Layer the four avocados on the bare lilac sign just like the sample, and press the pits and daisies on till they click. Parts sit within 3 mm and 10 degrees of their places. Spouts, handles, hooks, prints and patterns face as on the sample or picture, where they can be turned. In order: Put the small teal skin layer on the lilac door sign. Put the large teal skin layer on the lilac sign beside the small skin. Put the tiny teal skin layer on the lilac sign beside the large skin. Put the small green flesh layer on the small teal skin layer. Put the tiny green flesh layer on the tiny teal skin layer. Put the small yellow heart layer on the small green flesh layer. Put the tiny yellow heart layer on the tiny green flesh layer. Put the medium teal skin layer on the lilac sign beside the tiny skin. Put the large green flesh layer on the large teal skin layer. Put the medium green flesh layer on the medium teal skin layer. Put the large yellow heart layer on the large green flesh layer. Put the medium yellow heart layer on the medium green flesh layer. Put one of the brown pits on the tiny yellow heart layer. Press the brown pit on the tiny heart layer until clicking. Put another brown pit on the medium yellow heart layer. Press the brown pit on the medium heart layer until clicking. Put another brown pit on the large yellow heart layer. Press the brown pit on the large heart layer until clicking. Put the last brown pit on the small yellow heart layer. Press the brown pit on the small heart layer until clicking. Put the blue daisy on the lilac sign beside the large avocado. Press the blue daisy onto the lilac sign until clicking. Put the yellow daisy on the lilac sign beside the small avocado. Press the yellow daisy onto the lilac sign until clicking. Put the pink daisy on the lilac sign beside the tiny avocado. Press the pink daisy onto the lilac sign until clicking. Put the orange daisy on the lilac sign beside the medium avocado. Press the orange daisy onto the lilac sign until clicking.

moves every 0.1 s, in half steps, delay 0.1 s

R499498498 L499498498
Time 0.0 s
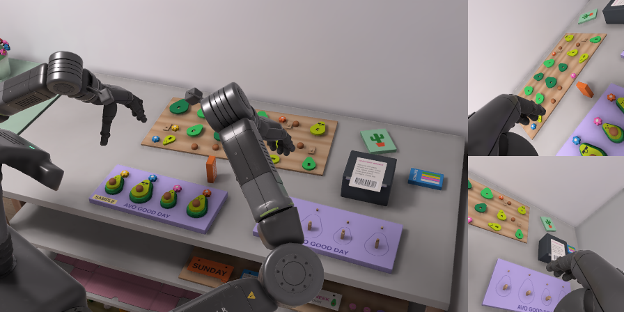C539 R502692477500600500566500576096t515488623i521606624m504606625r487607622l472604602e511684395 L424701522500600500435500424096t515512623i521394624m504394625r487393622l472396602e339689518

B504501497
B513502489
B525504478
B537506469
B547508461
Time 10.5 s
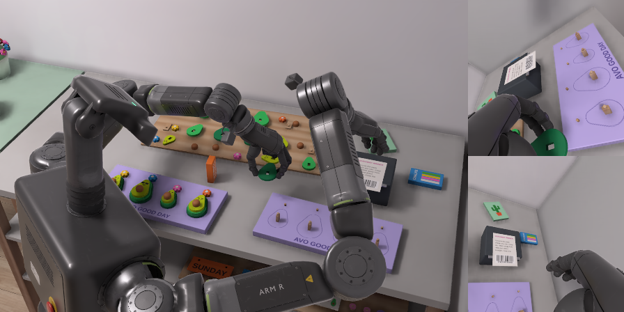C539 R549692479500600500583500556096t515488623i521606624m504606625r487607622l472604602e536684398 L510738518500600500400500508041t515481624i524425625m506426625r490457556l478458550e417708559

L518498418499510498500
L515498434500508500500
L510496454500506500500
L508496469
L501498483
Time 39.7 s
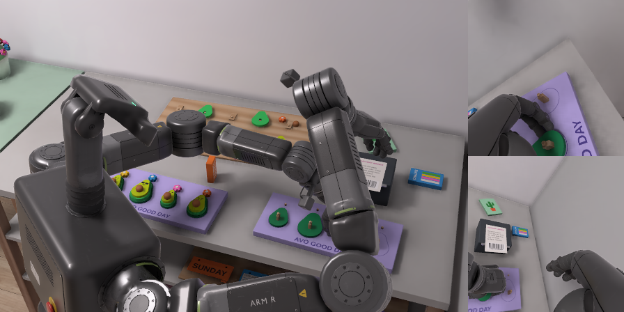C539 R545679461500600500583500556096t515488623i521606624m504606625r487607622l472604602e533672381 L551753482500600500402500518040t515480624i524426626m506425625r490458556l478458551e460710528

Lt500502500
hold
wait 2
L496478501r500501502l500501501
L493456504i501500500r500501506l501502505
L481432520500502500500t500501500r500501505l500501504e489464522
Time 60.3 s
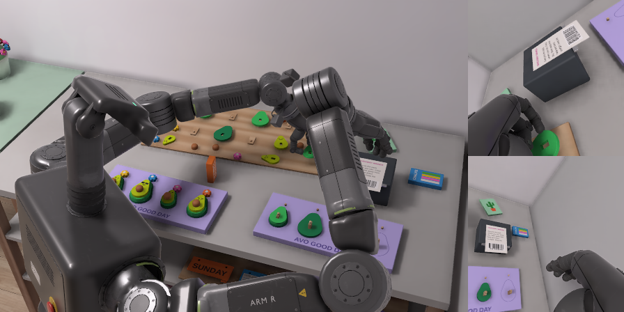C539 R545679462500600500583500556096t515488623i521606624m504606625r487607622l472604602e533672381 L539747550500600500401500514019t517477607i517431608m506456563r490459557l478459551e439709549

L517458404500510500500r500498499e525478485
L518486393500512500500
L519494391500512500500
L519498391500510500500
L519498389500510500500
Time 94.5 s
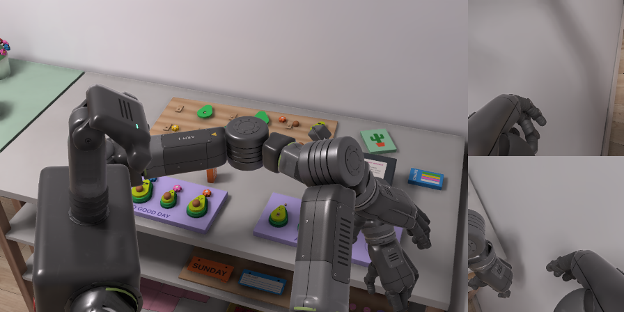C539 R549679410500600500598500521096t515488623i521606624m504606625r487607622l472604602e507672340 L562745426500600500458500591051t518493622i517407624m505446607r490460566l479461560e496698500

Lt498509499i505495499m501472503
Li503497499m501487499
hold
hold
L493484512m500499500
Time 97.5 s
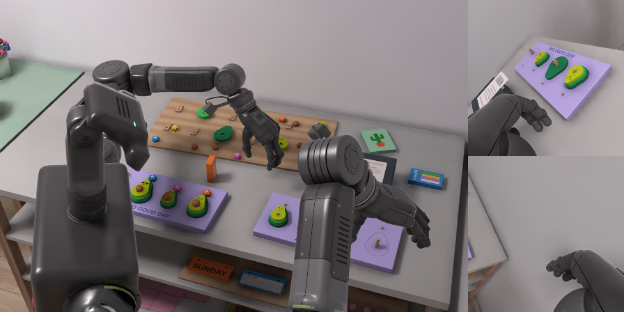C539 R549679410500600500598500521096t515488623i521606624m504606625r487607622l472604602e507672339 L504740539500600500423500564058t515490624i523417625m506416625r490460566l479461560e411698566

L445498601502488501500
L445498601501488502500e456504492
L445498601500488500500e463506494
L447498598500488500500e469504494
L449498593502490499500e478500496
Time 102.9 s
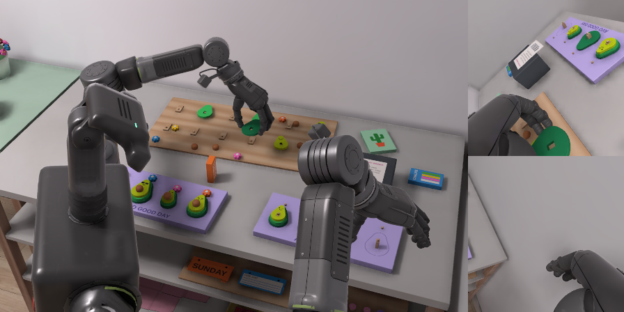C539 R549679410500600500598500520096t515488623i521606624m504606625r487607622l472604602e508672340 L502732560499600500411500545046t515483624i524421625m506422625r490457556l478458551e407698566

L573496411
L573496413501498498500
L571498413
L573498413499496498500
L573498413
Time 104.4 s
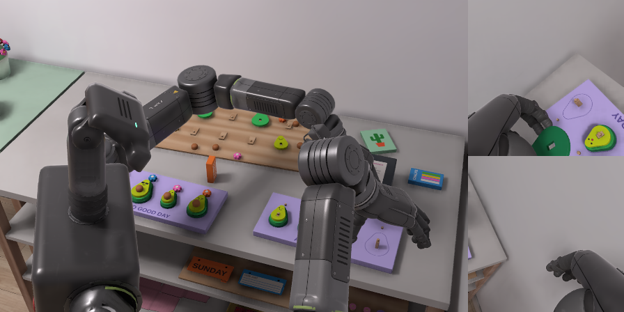C539 R549679410500600500598500520096t515488623i521606624m504606625r487607622l472604602e507672340 L558732494499600500408499540046t515483624i524421625m506422625r490457556l478458551e470692545

L551508438e554496439
L538512452499498498500
L523516471
L511518487
L503512497
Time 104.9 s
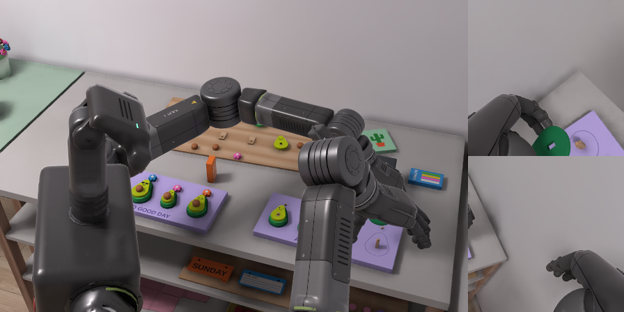C539 R549679410500600500598500521096t515488623i521606624m504606625r487607622l472604602e507672340 L571735479500600500408500538046t515483624i524421625m506422625r490457556l478458551e482692531

hold
hold
hold
L494510493
L492524486
L491536482
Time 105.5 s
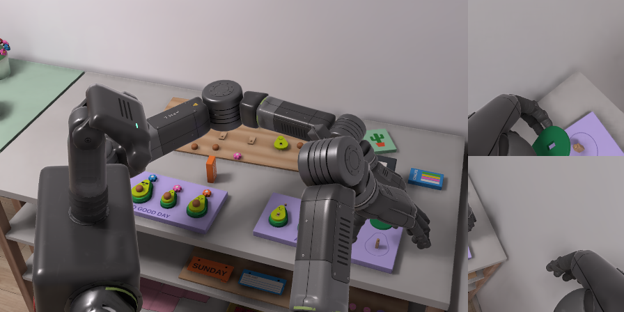C539 R549679410500600500598500521096t515488623i521606624m504606625r487607622l472604602e507672339 L571738478500600500408500538046t515483624i524421625m506422625r490457556l478458551e483693531

L491534484
L493528490500502500500
L494522493
L498516499
L498512501t500486498
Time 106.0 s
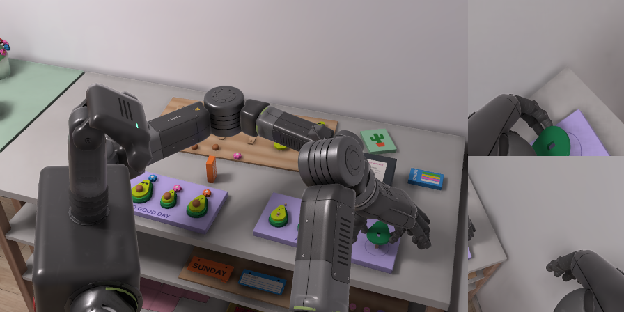C539 R549679410500600500598500520096t515488623i521606624m504606625r487607622l472604602e507672340 L570746475500600500408500539046t515483624i524421625m506422625r490457556l478458551e483697530

L498510501
L498510501
L498512501
L498514501e503502497
L498518501
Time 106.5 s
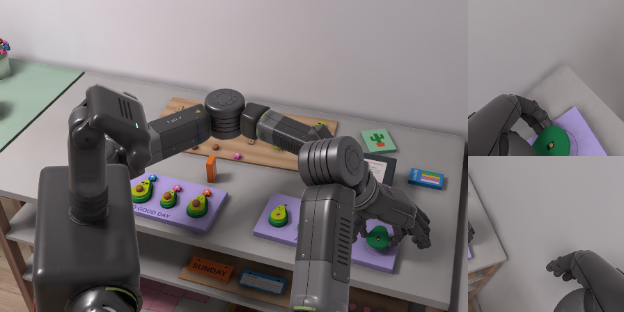C539 R549679410500600500598500521096t515488623i521606624m504606625r487607622l472604602e507672340 L570749475500600500408500539046t515483624i524421625m506422625r490457556l478458551e484699530

L498516501t501489499i500506500m500505499
Lt500496500i500502500m500502500
Lt500501500i500499500m500499500
Lt500501500i500499500m500499500
Lt500502500i500498500m500498500
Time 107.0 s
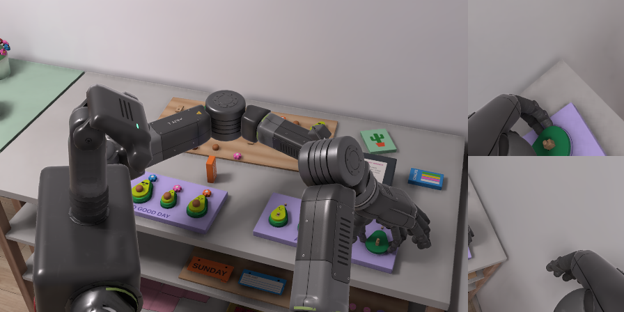C539 R549679410500600500598500521096t515488623i521606624m504606625r487607622l472604602e507672340 L570753475500600500408500539049t515485624i524420625m506421626r490457556l478458551e484700530

L498498501t500502500i500498500m500498500
Lt500503500i500496500m500496500
Lt500503500i500498500m500497500r500501502l500501501
Lr500504504l501503503
Lr500501505l500501504
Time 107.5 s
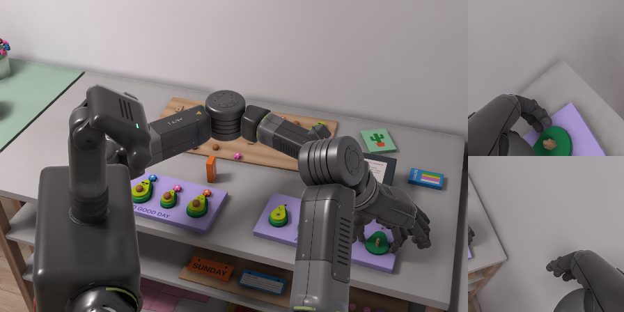C539 R549679410500600500598500521096t515488623i521606624m504606625r487607622l472604602e507672340 L570753475500600500408500539056t515488624i524416626m506417625r490457557l478459551e484700530

Lt500501500r500501503l500501503
Lr500499504l500501505
hold
Lr500499503l501500504
Lr500500502l501500502
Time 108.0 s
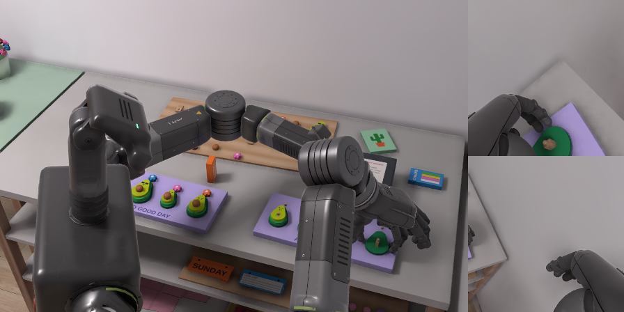C539 R549679410500600500598500521096t515488623i521606624m504606625r487607622l472604602e507672340 L570753475500600500408500539057t515489624i524416626m506417625r490458563l478461558e484700530

hold
L498488501r500501501
L498470501r500501501
L495442505
L491416513r500501501
L481412535500498500500
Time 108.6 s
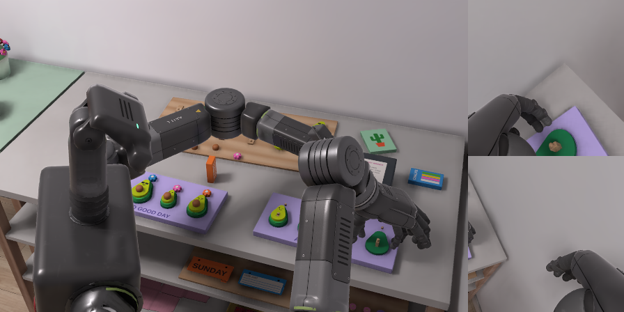C539 R549679410500600500598500521096t515488623i521606624m504606625r487607622l472604602e507672340 L570748475500600500408500539057t515489624i524416626m506417625r490459565l479461560e483698530

L466426564500496500500e464464543
L454452588500494500500e450474558
L448474602500494500500
L446492604501494502500
L447498606
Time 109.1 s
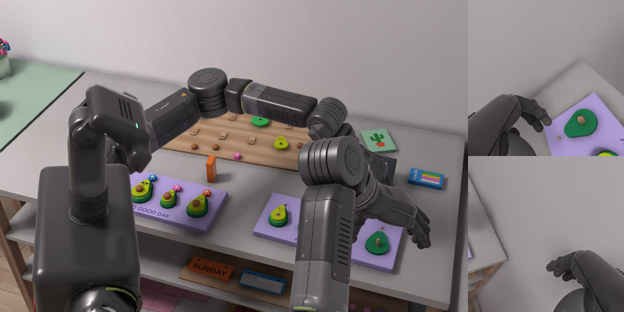C539 R549679410500600500598500521096t515488623i521606624m504606625r487607622l472604602e507672339 L562732491501600500407500536057t515489624i524416626m506417625r490460566l479461560e473691542

L446498604500496500500
L444500605500494500500e425506550
L444498605500494500500e425504544
L446498604500494500500e427502537
L448498602501494502500
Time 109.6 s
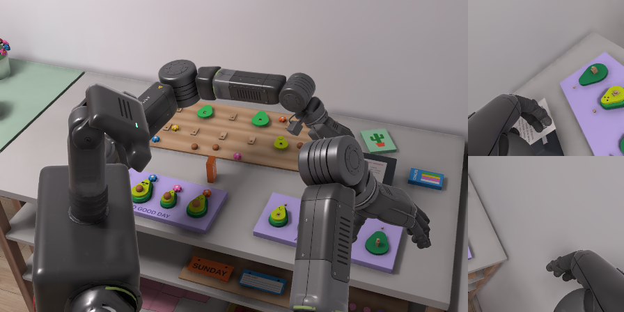C539 R549679410500600500598500521096t515488623i521606624m504606625r487607622l472604602e507672339 L549732518500600500405500531057t515489624i524416626m506417625r490460566l479461560e454693556

L446498604501494502500
L446498604500494500500
L446498604500494500500
L446496604500494500500
L446496604
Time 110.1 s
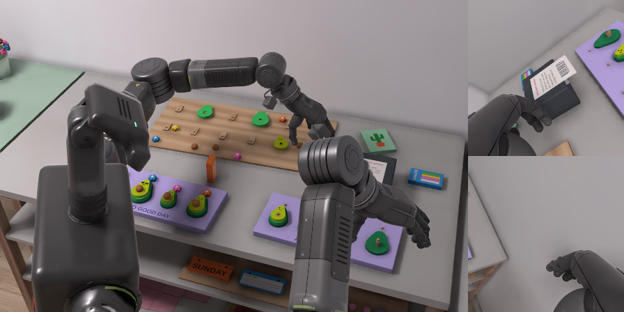C539 R549679410500600500598500521096t515488623i521606624m504606625r487607622l472604602e507672339 L536732545500600500404500526057t515489624i524416626m506417625r490460566l479461560e436695563

L446498604500494500500
L448496602500494500500
L446496603501494502500
L446496603501494502500
L448498602502494499500
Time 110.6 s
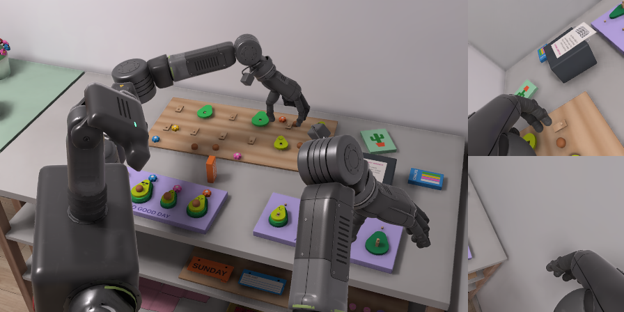C539 R549679410500600500598500521096t515488623i521606624m504606625r487607622l472604602e507672339 L523732572500600499402500522057t515489624i524416626m506417625r490460566l479461560e425697566

L448500604502494499500e486494502
L449512598
L454528586500496500500
L465548562500496500500
L479558537
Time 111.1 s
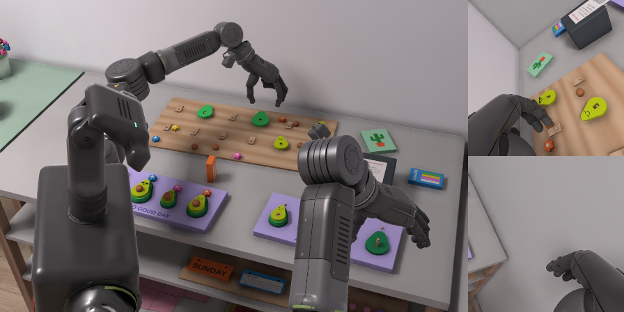C539 R549679410500600500598500521096t515488623i521606624m504606625r487607622l472604602e507672340 L510735598500600500402500518057t515489624i524416626m506417625r490460566l479461560e421697566

L490552517
L495538505
L499520498
L499508496
hold
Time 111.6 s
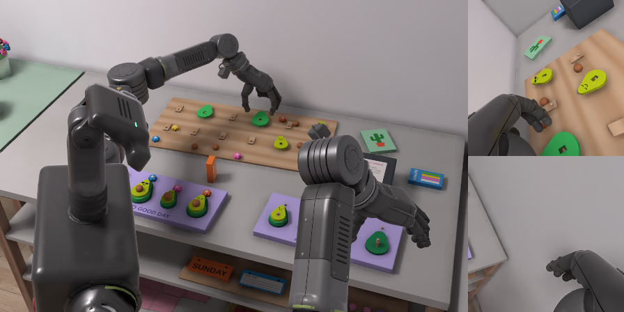C539 R549679410500600500598500521096t515488623i521606624m504606625r487607622l472604602e507672339 L508747603500600500401500516057t515489624i524416626m506417625r490460566l479461560e421700566

hold
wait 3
L500496494
hold
hold
hold
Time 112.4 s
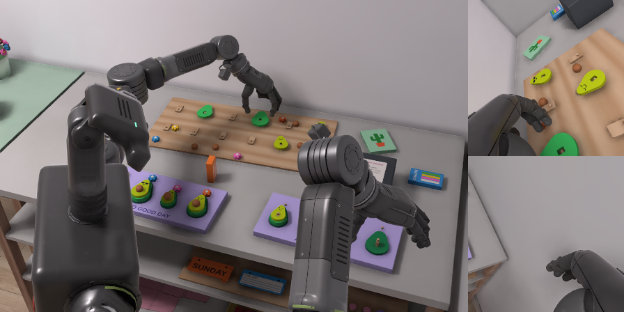C539 R549679410500600500598500521096t515488623i521606624m504606625r487607622l472604602e507672340 L508747603500600500401500516057t515489624i524416626m506417625r490460566l479461560e421700566

L499508498
L499520496
L499526496
L498522499
L498518499
L499514498
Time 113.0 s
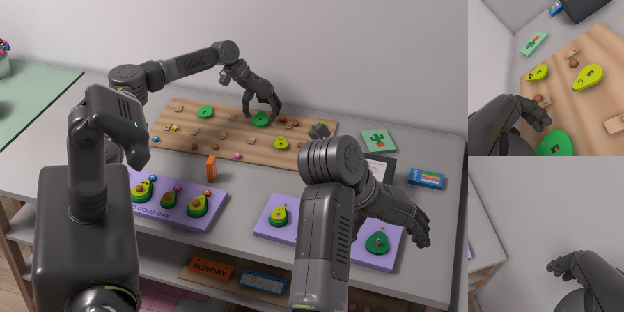C539 R549679410500600500598500521096t515488623i521606624m504606625r487607622l472604602e507672340 L508752603500600500401500516057t515489624i524416626m506417625r490460566l479461560e421701566

L499508496
hold
hold
Lt500497500i500503500m500503500
L499496498t500495500i500505500m500505500
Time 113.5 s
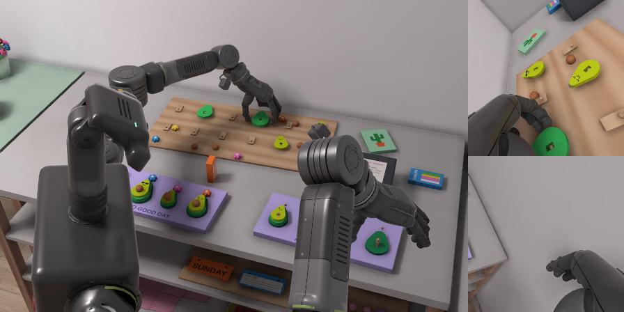C539 R549679410500600500598500521096t515488623i521606624m504606625r487607622l472604602e507672340 L508755603500600500401500516057t515489624i524416626m506417625r490460566l479461560e421701566

Lm500505500
Lt500496500i500505500m500505500
Lt500501500i500505500m500502500
Li500505500m500500499
Lt500495499i499501499m500502499
Lt501488499i499503499m500505499r500500497l500500498
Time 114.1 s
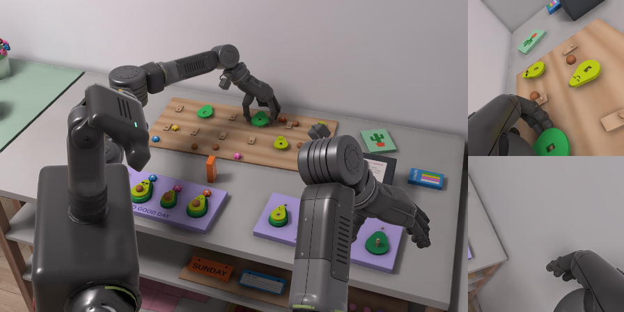C539 R549679410500600500598500521096t515488623i521606624m504606625r487607622l472604602e507672340 L508755603500600500401500516049t515487624i524423626m506422625r490460566l479461560e421701566

Lt501483498i499505499m500507499
Lt501485498i499507499r500500497l501500497
Li499508499m500508498r500500497l501499497
Lr500500497
Lr500500497l500500498
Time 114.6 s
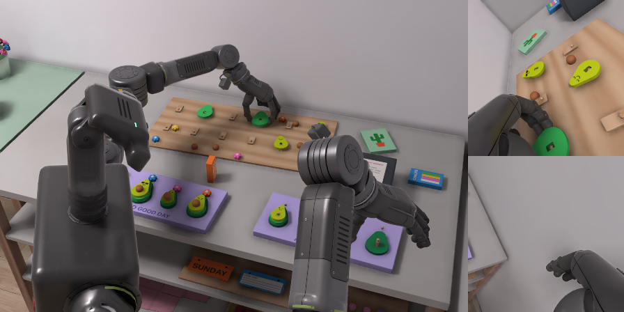C539 R549679410500600500598500521096t515488623i521606624m504606625r487607622l472604602e507672340 L508755603500600500401500516046t515484624i524423625m506423625r490460562l479461556e421701566

Lr500500497l500500498
L499488498
L499470498r500499497l500499498
L499446490
L502424479
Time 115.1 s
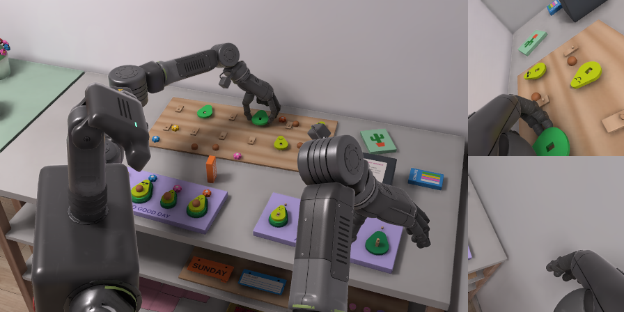C539 R549679410500600500598500521096t515488623i521606624m504606625r487607622l472604602e507672340 L508753603500600500401500516046t515484624i524423625m506423625r491460558l479460553e421701566

L510418454500502500500r499499499l500499499
L517434427500504500500
L522458402500506500500
L526480393500506500500r500498499l500499499e488492501
L527492389500508500500e492490500
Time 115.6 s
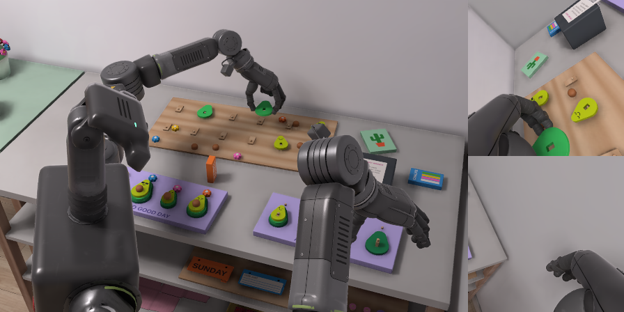C539 R549679410500600500598500521096t515488623i521606624m504606625r487607622l472604602e507672339 L511737589500600500402500519046t515484624i524423625m506423625r490459557l478459552e417698566

L527498389500508500500e502496499
L526498387500508500500
L526498387500506500500
L526498387500506500500
L525498389498508501500
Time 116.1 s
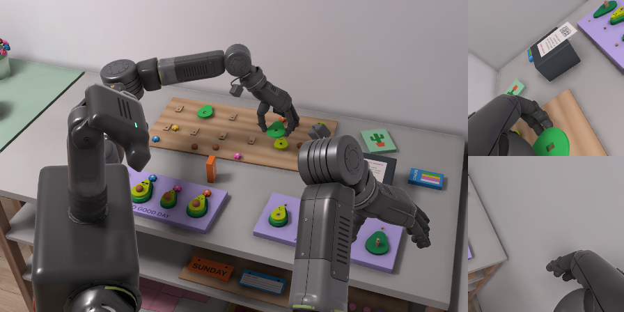C539 R549679410500600500598500521096t515488623i521606624m504606625r487607622l472604602e507672340 L518737561500600501403500525046t515484624i524423625m506423625r490457556l478458551e418697566

L526496387498508501500
L527496389500506500500e545494496
L527498389500506500500e550492494
L527496389499508498500e559490490
L527498389499508498500
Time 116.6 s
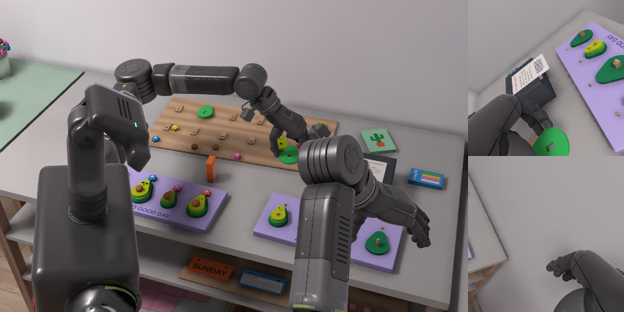C539 R549679410500600500598500521096t515488623i521606624m504606625r487607622l472604602e507672340 L524737533500600500405500530046t515484624i524423625m506423625r490457556l478458551e428696565

L526496387499508498500
L523500392500506500500
L523496398500506500500
L521496411500506500500e564490476
L518498424
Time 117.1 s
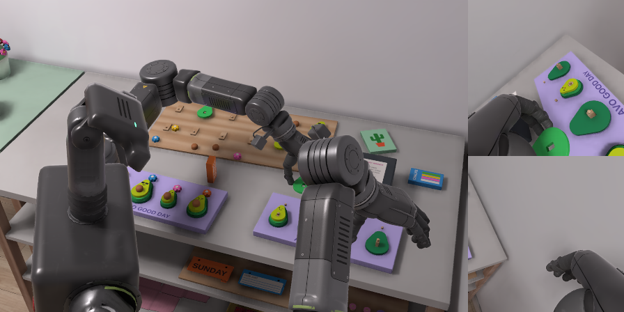C539 R549679410500600500598500520096t515488623i521606624m504606625r487607622l472604602e507672340 L531737506500600500407500536046t515484624i524423625m506423625r490457556l478458551e445696561

L513498444500504500500
L508496460
L502496479
L499498490
hold
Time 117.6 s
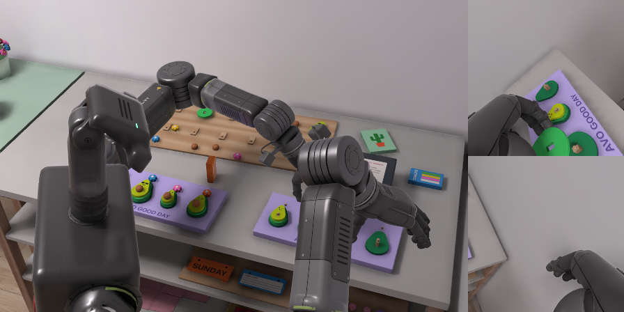C539 R549679410500600500598500521096t515488623i521606624m504606625r487607622l472604602e507672340 L534737493500600500408500539046t515484624i524423625m506423625r490457556l478458551e455694556

hold
Lt499486498i500507499m500508498
hold
hold
L498498501
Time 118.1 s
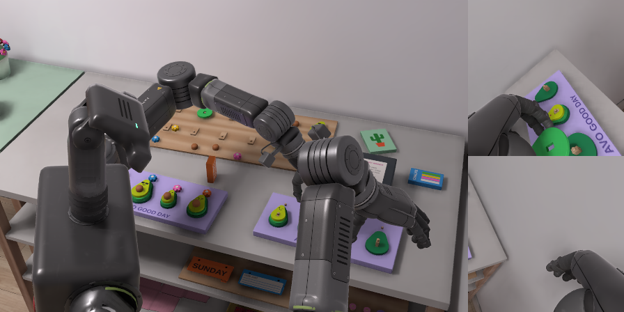C539 R549679410500600500598500521096t515488623i521606624m504606625r487607622l472604602e507672340 L534737493500600500408500539046t514484624i525423625m506423625r490457556l478458551e455694556

hold
L498498501t502486498
hold
hold
L496514493500498500500
L492528486500496500500
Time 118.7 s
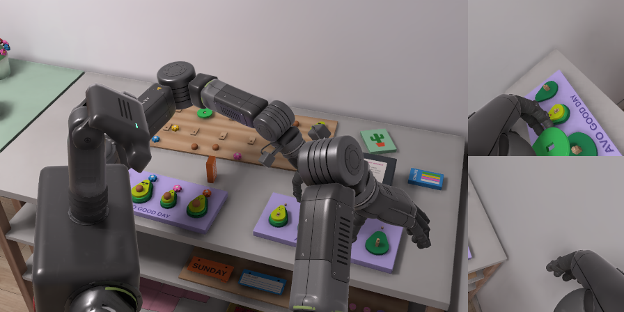C539 R549679410500600500598500521096t515488623i521606624m504606625r487607622l472604602e507672340 L534737493500600500408500539046t514484624i525423625m506423625r490457556l478458551e455694556

L491538482500496500500
L491536484
L495528489500498500500
L496520495
L498514499
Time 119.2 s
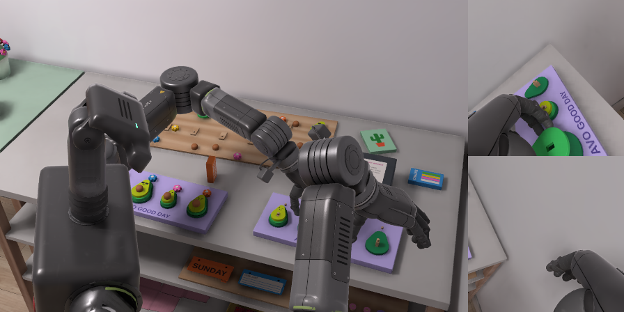C539 R549679410500600500598500521096t515488623i521606624m504606625r487607622l472604602e508672340 L533745490500600500407500537046t514484624i525423625m506423625r490457556l478458551e456698556

L498512501
L498510501
L500512500
L498514499
L498516499t502489499i499505500m500506499
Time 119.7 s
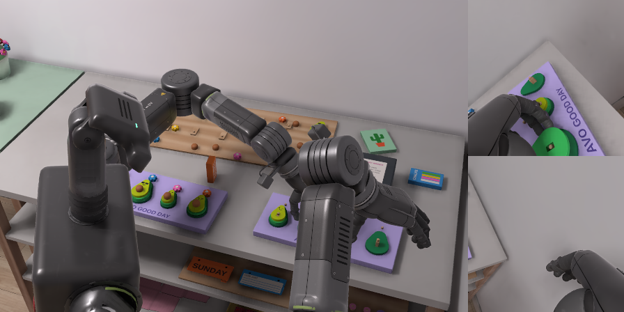C539 R549679410500600500598500521096t515488623i521606624m504606625r487607622l472604602e507672340 L533749490500600500407500536046t514484624i525423625m506423625r490457556l478458551e456699556

L498510499t501496500i500502500m500502500
Lt500501500i500499500m500499500
Li500499500m500499500
Lt500502500i500498500m500498500
Lt500502500i500498500m500498500
